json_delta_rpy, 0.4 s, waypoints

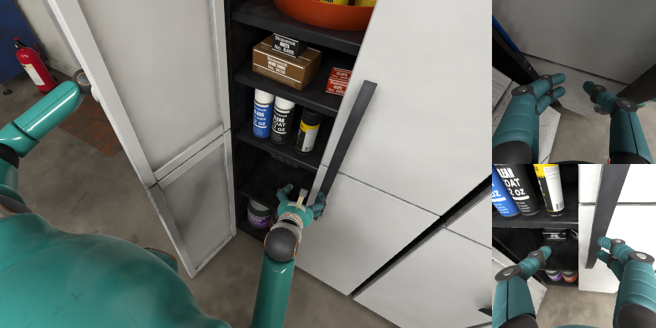R 537 -197 851, 91 1 -41, 1 -100 0, 70, tips 0 -44 145, 12 43 147, -12 43 147. L 497 265 932, 11 -81 -58, -99 -8 -8, 26, tips 0 23 146, 12 -21 147, -12 -21 147. Camera 78 -230 1510, 57 27 -78, 44 -90 0

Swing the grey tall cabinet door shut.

{"right": {"position": {"x": -22.3, "y": -52.4, "z": -10.8}, "rotation": {"roll": -0.9, "pitch": 1.8, "yaw": -2.9}, "grip": 0.56, "thumb": {"thumb_x": 0.0, "thumb_y": -0.3, "thumb_z": 0.0}, "index": {"index_x": 0.0, "index_y": 0.6, "index_z": 0.0}, "middle": {"middle_x": 0.0, "middle_y": 0.3, "middle_z": 0.0}}, "left": {"position": {"x": 2.8, "y": -19.8, "z": 1.7}, "rotation": {"roll": 0.6, "pitch": 4.4, "yaw": -1.1}, "thumb": {"thumb_x": 0.0, "thumb_y": 0.0, "thumb_z": 0.1}, "index": {"index_x": 0.0, "index_y": -0.4, "index_z": 0.1}, "middle": {"middle_x": 0.0, "middle_y": -0.4, "middle_z": 0.1}}}
